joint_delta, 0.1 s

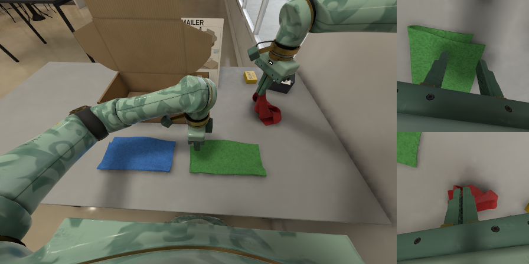R joints 127 33 -120 88 -93 88 -97, 566 -197 168, 2 3 -100, 89 46 3, 3. L joints 74 15 -72 110 119 -136 48, 410 18 63, 0 -1 -100, 100 0 0, 46. Torso joints 252. Base. Head 3 56. Camera 174 4 474, 56 3 -83, 5 -100 0

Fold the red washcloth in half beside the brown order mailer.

R521519515518508506494497 B500500500
